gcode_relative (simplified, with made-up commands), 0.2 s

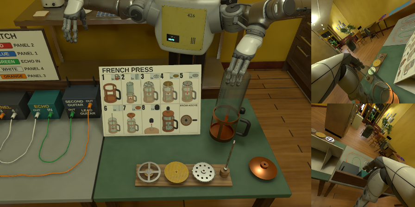R 382 -411 325, 0 0 -100, 100 0 0, 104, tips 9 -10 133, 25 112 135, 7 113 135, -11 113 131. L 479 271 295, 15 -4 -99, -96 25 -15, 89, tips 10 3 134, 25 -101 136, 7 -103 136, -11 -100 131. Base. Camera 1242 217 803, -71 -23 -67, -30 95 -2

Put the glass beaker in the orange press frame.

T2 G91 G1 X1.6 Y-0.6 Z-5.1 A0.0 B0.0 C0.0 S74.3
T2 M100 (thumb) 0.0 0.1 -1.0
T2 M100 (middle) 0.1 0.0 -1.0
